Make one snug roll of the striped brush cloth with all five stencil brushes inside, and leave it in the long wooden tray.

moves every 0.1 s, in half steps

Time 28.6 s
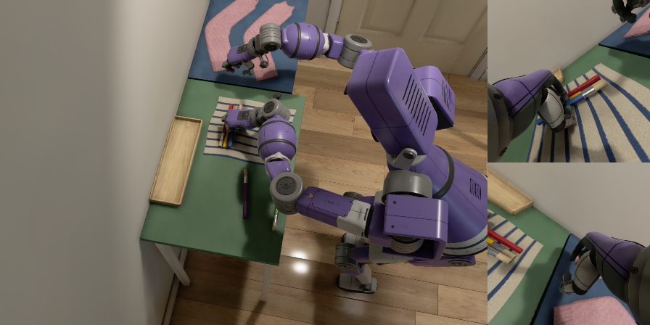C565 R490836494500600500403500522016t517525606i517568608m507544574r490541566e586805491 L486848445480598505595521479003t517466606i518442608m507455564r489458557e525795362

L500490500t500502500i500499500
L501478498t500503500i500498499
L503468495t500503501i500498500
L511460476499500497500t500506501i499493500m500501503r500501502
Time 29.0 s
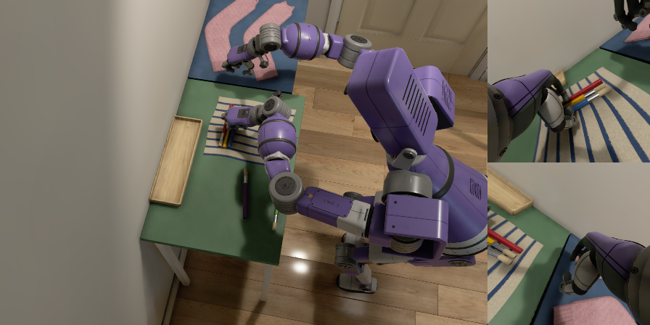C565 R490836494500600500403500522016t517525606i517568608m507544574r490541566e586805491 L486843445480598505595521479007t517469607i518439607m507455564r489458557e524794361

L519460455t500505500i499492501m500501506r500501505
L530472434499498494500i499494500m500500506r501501506
L539488416498498492500m500500506r501501506
L544496405496498491500m500500504
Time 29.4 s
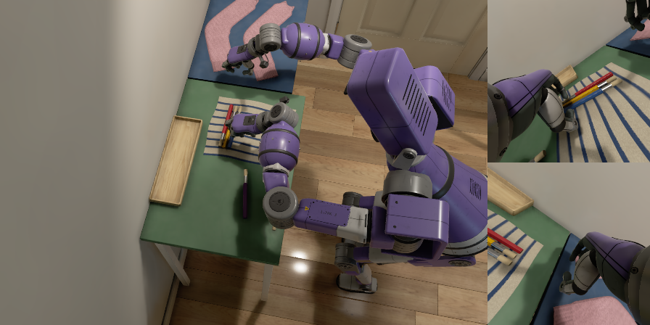C565 R490836494500600500403500522016t517525606i517568608m507544574r490541566e586805491 L493837431483598505596518479015t517474607i517432608m507456571r490460564e519792348

L545500403496498491500m500500503e487502416
L546502401496498491500r500500501e491500414
L546502401498498492500e497502412
L546502401496498491500m500500501e502504416
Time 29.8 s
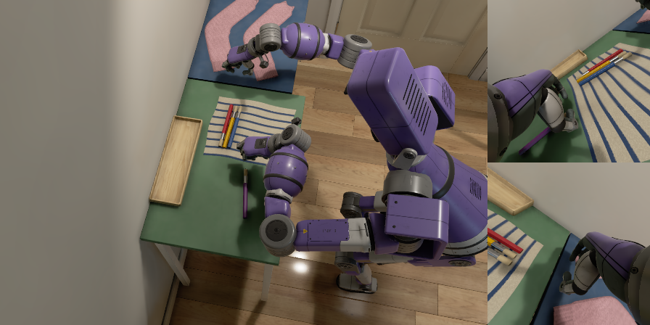C565 R490836494500600500403500522016t517525606i517568608m507544574r490541566e587805491 L503837410488599503597512480015t517474607i517432607m507456574r490460566e517793329

L545502403496498491500e508502417
L546502401496498491500e513502413
L545502403496498491500e517498414
L544506409496498491500e521498419
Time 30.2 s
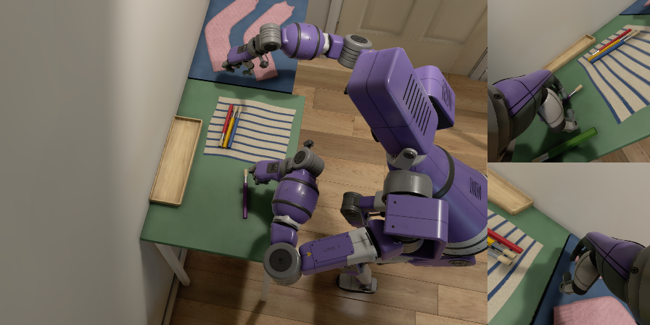C565 R490836494500600500403500522016t517525606i517568608m507544574r490541566e586805491 L511837392494600502598507481015t517474607i517432607m507456574r490460566e520793310

L538510418498498492500e526502422
L530516434497498493500e524504440
L525524447e522504450
L514532471498500496500e517512470
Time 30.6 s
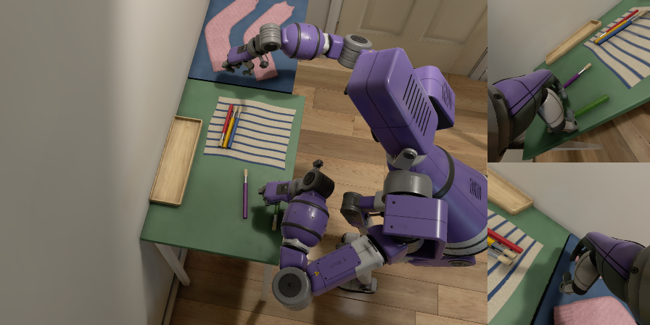C565 R490836494500600500403500522016t517525606i517568608m507544574r490541566e586805491 L519839375498600501598502482015t517474607i517432608m507456574r490460566e525793296

L505532489
L502520497
L500506500
hold
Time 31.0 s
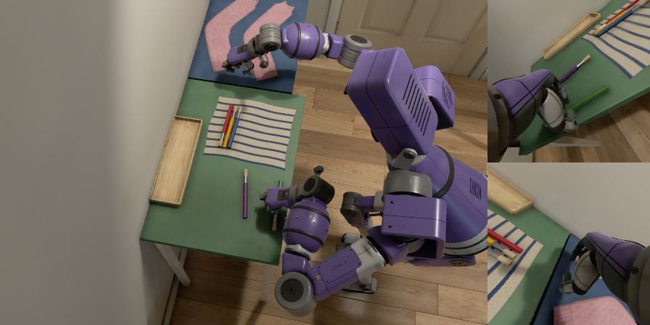C565 R490836494500600500403500522016t517525606i517568608m507544574r490541566e586805491 L520844373500600500598500482015t517474607i517432608m507456574r490460566e526796294

L500500500
L500502500
L501516498501498498500
L503530499
L501534498500498500500
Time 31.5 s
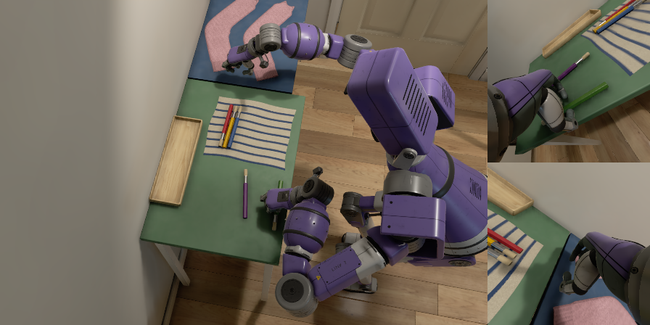C565 R490836494500600500403500522016t517525606i517568608m507544574r490541566e586805491 L521848372500600500599500483015t517474607i517432608m507456574r490460566e527798294

L500528500
L500516500
hold
Li500499501
hold
Lt500497500i500502501
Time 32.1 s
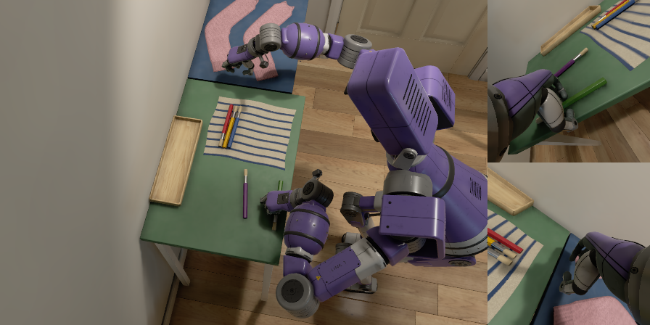C565 R490836494500600500403500522016t517525606i517568608m507544574r490541566e586805491 L521851372500600500599500483015t517474606i517432607m507456574r490460566e528800294

L500504500t500495500i500504501
hold
Li500504500
L503502499i500504500
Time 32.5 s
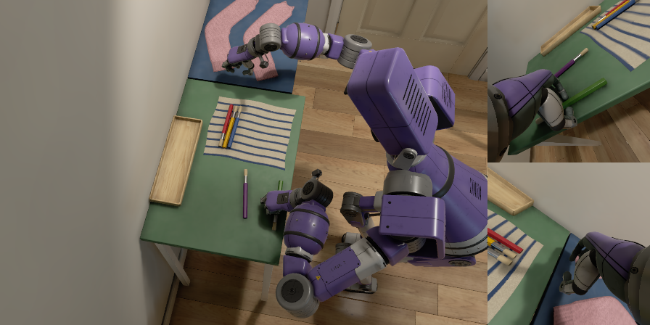C565 R490836494500600500403500522016t517525606i517568608m507544574r490541566e586805491 L520851372500600500599500483008t517469606i518436607m507456574r490460566e528800294

Li500504501
Lt500498501i500504501
Lt500497501i500504501
Lt500496500i500505500
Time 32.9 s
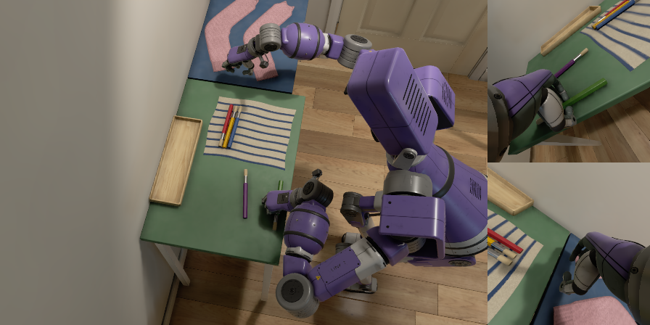C565 R490836494500600500403500522016t517525606i517568608m507544574r490541566e586805491 L521851373500600500599500483005t517468607i518440608m507456574r490460566e528800294

Lt500500499i500501499
Lt501498498i501502498m500500498r500500498
Li501503498m500500497r500500497
Lt501497498m500500497
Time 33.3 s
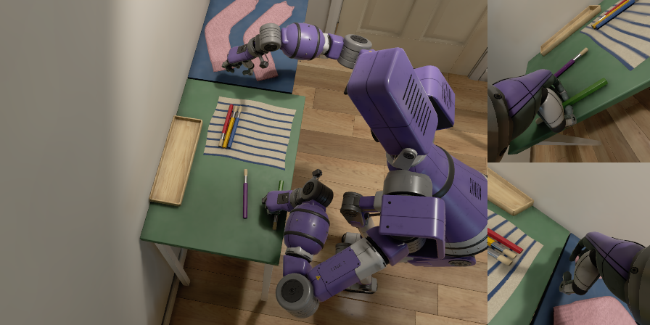C565 R490836494500600500403500522016t517525606i517568608m507544574r490541566e586805491 L521851372500600500599500483004t518467606i519440607m507456572r490460564e528800294

L500490500t500497499m500500497r500500497
L500476500m500500497r500500497
L497458505i500504499m500500497e488474507
L492448516501500503500m500500497r500500497e481468519
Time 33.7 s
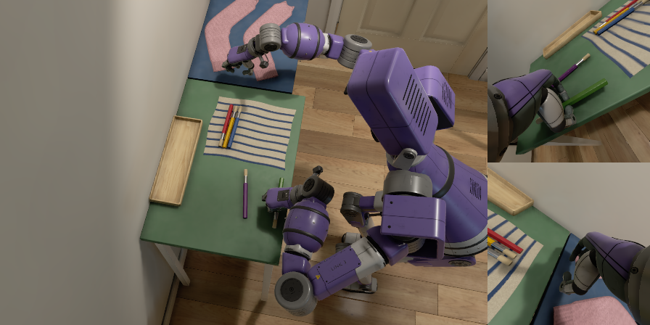C565 R490836494500600500403500522016t517525606i517568608m507544574r490541566e586805491 L520844373500600500599500483004t518467606i518441607m507456569r490460560e527797295

L483448541501502506500
L472456565501502506500m500500497r500499498
L466474583501502506500
L461490594502502508500e473496590
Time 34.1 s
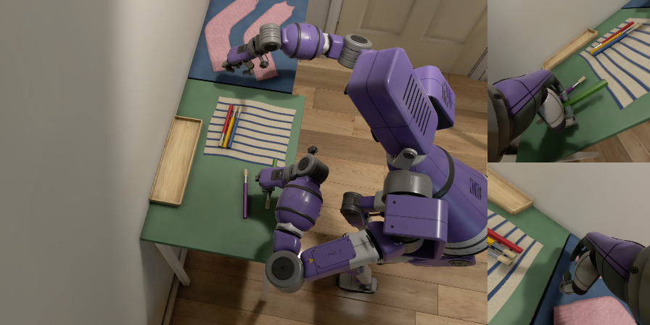C565 R490836494500600500403500522016t517525606i517568608m507544574r490541566e586805491 L514837388496600501598504482003t518467606i518442607m507456565r490459558e520794308

L460498596502502508500t500496499m500499499r499499499e481496590
L460500600502502508500e485496590
L460502596502502508500
L461502594502502508500
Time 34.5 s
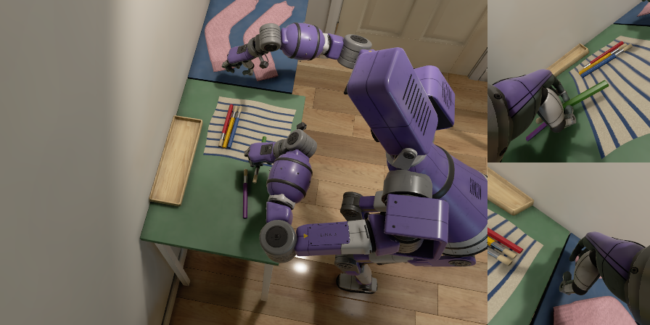C565 R490836494500600500403500522016t517525606i517568608m507544574r490541566e586805491 L505837409490599502598510481003t517466606i518442607m507455565r489458557e517793328

L459500597504502509500
L458500599504502509500e507494585
L461502594504502509500e511494579
L461504591504504509500e517498577
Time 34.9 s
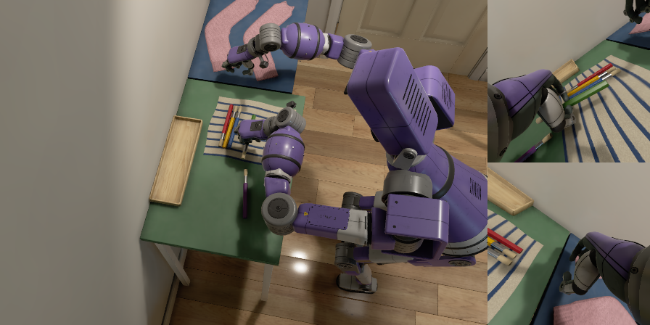C565 R490836494500600500403500522016t517525606i517568608m507544574r490541566e586805491 L496837431484599503597516480003t517466607i518442607m507455565r489458557e519792346

L464514582e520502572
L471526567503502507500
L482538543
L489544524501502506500
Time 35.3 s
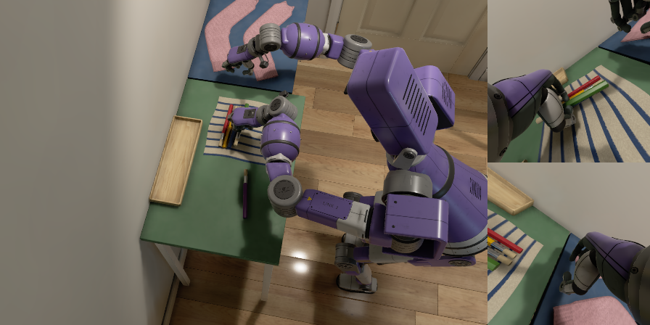C565 R490836494500600500403500522016t517525606i517568608m507544574r490541566e586805491 L491843443481598504596519479003t517466607i518442607m507455565r489458557e523794359

L495538508
L499528502502500501500
L501516498
hold
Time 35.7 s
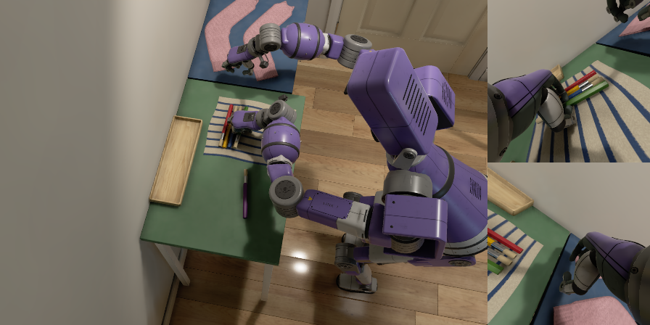C565 R490836494500600500403500522016t517525606i517568608m507544574r490541566e586805491 L491848444480598505596520479003t517466607i518442607m507455565r489458557e525798360

L500500500
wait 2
L500498500t500499500i500501500
L500496500t500501500i500499500
L500494500t500502500
L500490500t500502500i500498499
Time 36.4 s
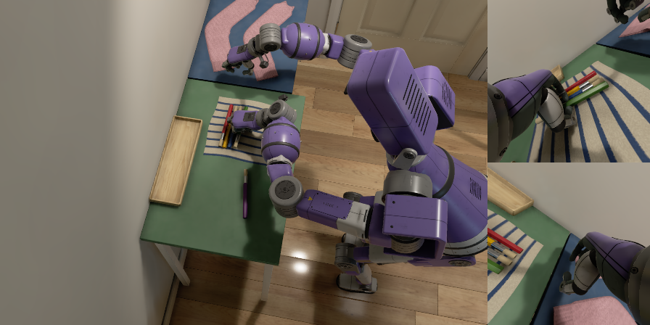C565 R490836494500600500403500522016t517525606i517568608m507544574r490541566e586805491 L491848444480598505595521479004t517467607i518441608m507455565r489458557e525797360

L498478499t500503501i500497500
L500466493t500505500i499493500m500500501r500500501
L501460472499496497500t500506501i499493501m500501505r500501505e485474476
L503458447500494493500t500504500i499494500m500501507e477474454
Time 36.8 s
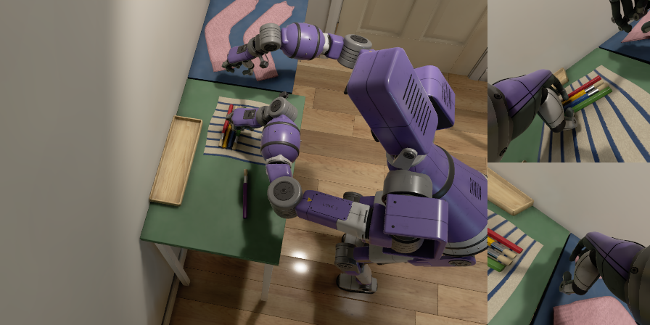C565 R490836494500600500403500522016t517525606i517568608m507544574r490541566e586805491 L491842443480598505596520479011t517472607i518436607m507455565r489458558e523794358

L504470419499492490500t500502499m500501507r500501506e474484433
L505486399498490489500r501501504e477496414
L505496392498490489500m500500503e483500408
L506500387498490489500r500500502e488500404
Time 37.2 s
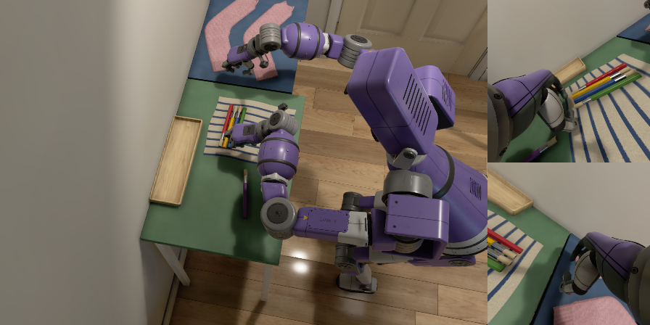C565 R490836494500600500403500522016t517525606i517568608m507544574r490541566e586805491 L492836424486599503598514485016t517475606i517431607m507456573r490460565e518792340

L507502388498490489500r500500501e495502404
L506502387498490489500e501500401
L505504396498490489500e508500410
L505508403498490489500e512500418
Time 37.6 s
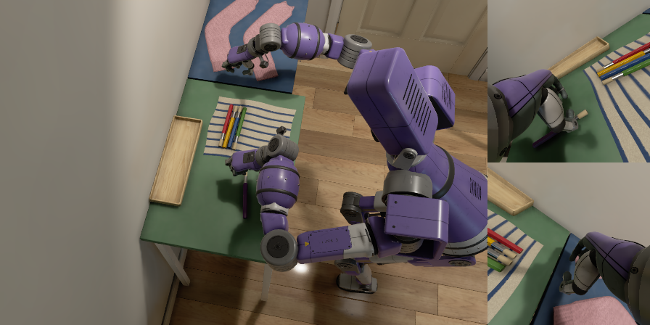C565 R490836494500600500403500522016t517525606i517568608m507544574r490541566e586805491 L493837400493600502599507492016t517475606i517431607m507456574r490460566e518792319

L506516421498492492500e515504431
L504524438497494493500e515508448
L502532463498496496500e511512469
L500532486499498497500
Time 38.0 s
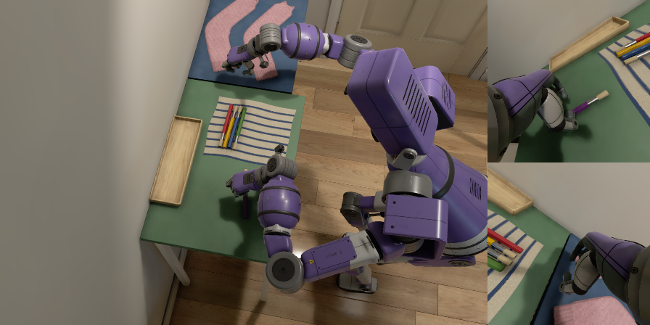C565 R490836494500600500403500522016t517525606i517568608m507544574r490541566e586805491 L495842384499600500600501498016t517475606i517431607m507456574r490460566e521794307

L499522497
hold
hold
hold
L503508499
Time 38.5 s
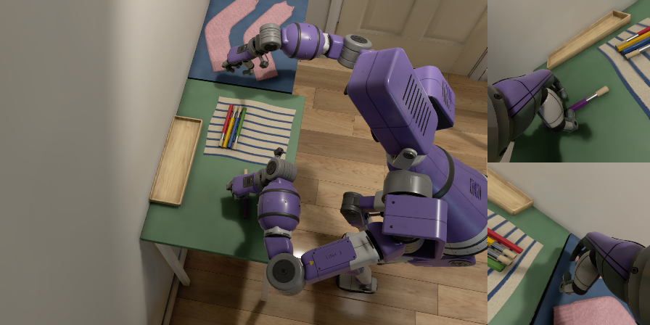C565 R490836494500600500403500522016t517525606i517568608m507544574r490541566e586805491 L495844383500600500600500498016t517475606i517431607m507456574r490460566e521795307

L506516499500498500500
L506518499
L503520499
L503524499498500499500
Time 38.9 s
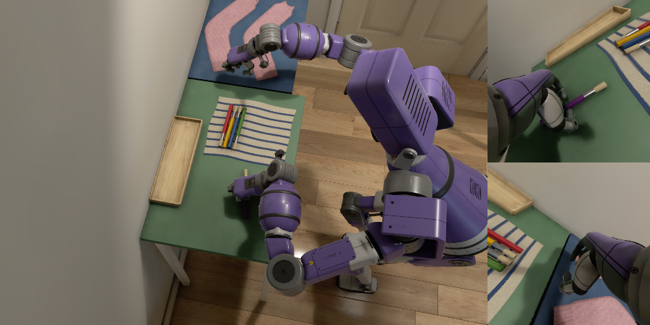C565 R490836494500600500403500522016t517525606i517568608m507544574r490541566e586805491 L495848383500600500600500499016t517475606i517431607m507456574r490460566e522797307

L501524498
L500516500
hold
Li500500501
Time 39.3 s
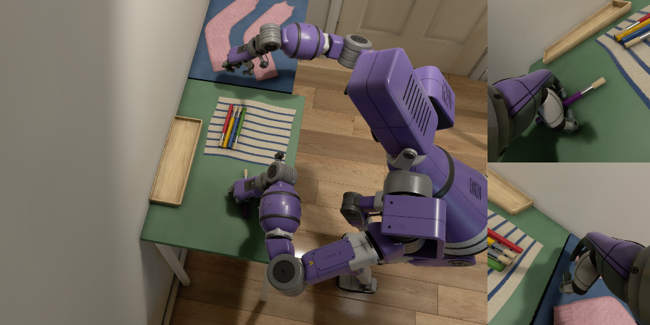C565 R490836494500600500403500522016t517525606i517568608m507544574r490541566e586805491 L495851383500600500600500499016t517475606i517432607m507456574r490460566e522799307

hold
Lt500497500i500502501
L502502501t500495500i500504501
hold
Li500504501
L500502500t500498500i500504500
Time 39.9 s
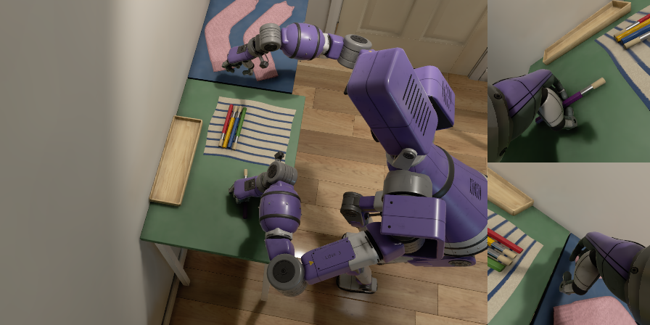C565 R490836494500600500403500522016t517525606i517568608m507544574r490541566e586805491 L496851383500600500600500499010t517470606i518435607m507456574r490460566e522799307

Li500504500
Lt500498500i500504500
Lt500497500i500504501
Lt500497500i500504501
Lt500501500i500501500
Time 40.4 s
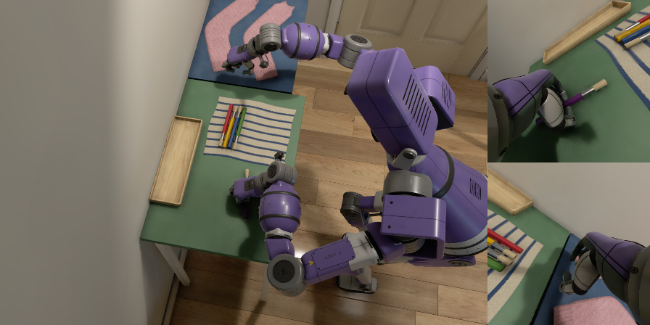C565 R490836494500600500403500522016t517525606i517568608m507544574r490541566e586805491 L495851383500600500600500499004t517467607i518440608m507456574r490460566e522799307

Lt501499498i501502498m500500498r500500498
Lt501498498m500500497r500500497
L502500501t501496498i501503499m500500497
L500488500t500497499i500503500m500500497r500500497
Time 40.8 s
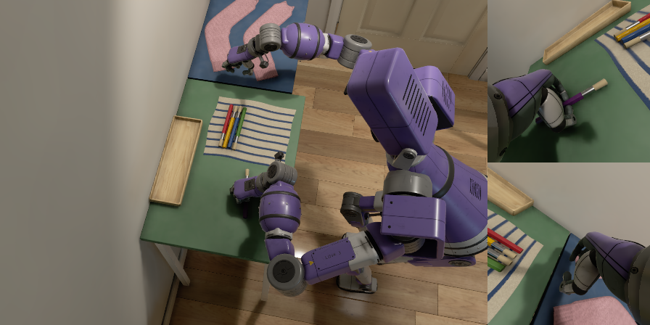C565 R490836494500600500403500522016t517525606i517568608m507544574r490541566e586805491 L496851383500600500600500499004t518467606i519440607m507456572r490460564e522799307

L499474502m500500497r500500497
L500454507501502503500t500497499i500504499m500500497e492474505
L500442522501504506500m500500497r500500497e488468516
L500448552501506506500t500497499m500500497r500499498e483476546
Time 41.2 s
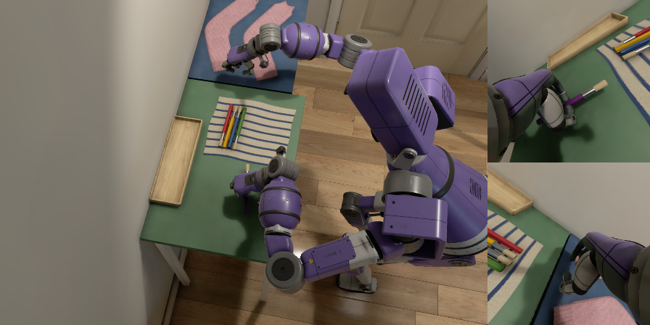C565 R490836494500600500403500522016t517525606i517568608m507544574r490541566e586805491 L496844384499600500600501498003t518466606i518441607m507456568r490460560e520794309

L499462580500508507500t500496499i501504498m500500497r500499498e480484575
L497478600501510510500m500499498
L498492608501510510500r500499499
L500500612501510510500
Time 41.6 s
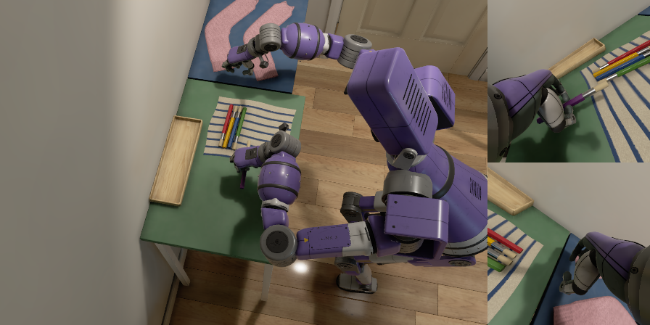C565 R490836494500600500403500522016t517525606i517568608m507544574r490541566e586805491 L495837406492600501599508490003t517466606i519442607m507455565r490459558e517793327

L499502609502510511500e503498595
L499502609502510511500e510496592
L498502608502510511500e516498593
L499512594504510509500e520502580
